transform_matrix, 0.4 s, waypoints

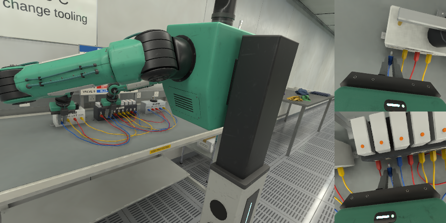R 712 95 48, 34 0 -94, 0 -100 0, 13. L 713 357 47, 35 1 -94, 1 -100 0, 13. Base. Camera -347 573 457, 70 -65 -29, -65 -75 11
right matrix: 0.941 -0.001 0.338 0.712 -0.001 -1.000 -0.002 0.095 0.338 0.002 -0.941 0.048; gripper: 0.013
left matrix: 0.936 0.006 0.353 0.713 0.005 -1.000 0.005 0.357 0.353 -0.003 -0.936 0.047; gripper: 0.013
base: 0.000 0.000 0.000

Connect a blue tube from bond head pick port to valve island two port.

right matrix: 0.941 -0.002 0.338 0.728 -0.001 -1.000 -0.002 0.094 0.338 0.002 -0.941 0.047; gripper: 0.000
left matrix: 0.936 -0.001 0.352 0.730 -0.002 -1.000 0.002 0.356 0.352 -0.002 -0.936 0.046; gripper: 0.000
